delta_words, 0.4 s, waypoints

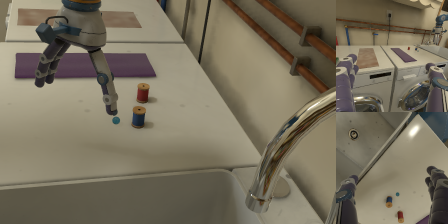R -114 366 603, -4 100 -9, -86 1 51, 126, tips 0 -75 146, 12 74 147, -12 74 147. L -699 331 1181, 99 6 -13, -12 -5 -99, 126, tips 0 75 145, 12 -74 147, -12 -74 147. Camera 1371, 7 54 84, 99 -12 0

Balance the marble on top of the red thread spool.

R right 3 down 2 away 6 ccw 9 close 21t500514499i500486499m500486499 L near 1
